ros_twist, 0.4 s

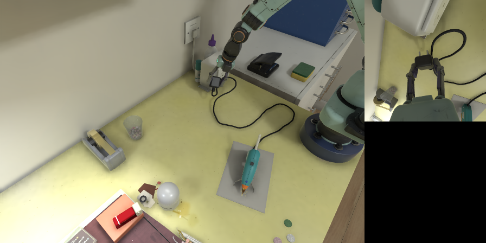R 392 100 97, 27 5 -96, -71 -66 -24, 35. Camera 50 649 579, 46 -50 -74, -74 -68 0

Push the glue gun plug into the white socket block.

twist: {linear: {x: -0.041, y: -0.075, z: -0.033}, angular: {x: -0.56, y: -0.70, z: 1.10}}
gripper: {position: 0.025}
